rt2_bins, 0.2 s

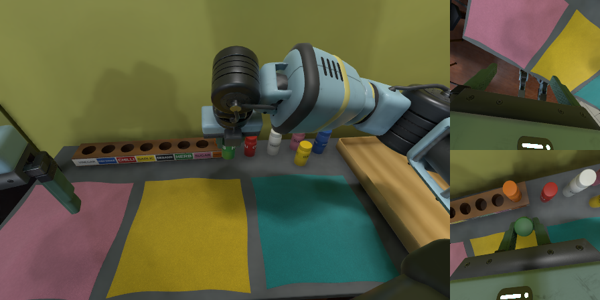R 560 -164 107, 40 -12 -91, -27 -96 0, 33. L 438 176 179, 0 0 -100, 0 -100 0, 110. Base. Head -20 43. Camera 220 -28 424, 69 -25 -68, -35 -94 0

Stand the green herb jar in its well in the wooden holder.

0 149 152 128 127 129 130 191 128 128 128 128 128 128 0 128 128 128 128 128
